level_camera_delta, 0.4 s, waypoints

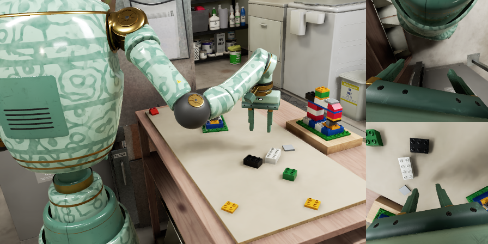R 212 480 981, 0 100 1, -93 0 36, 44. L -420 659 1181, 0 100 0, -100 0 7, 110. Base. Camera 1321, -3 41 91, 100 8 0

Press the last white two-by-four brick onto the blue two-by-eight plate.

R526531434500513500500 L500500500 B500500500
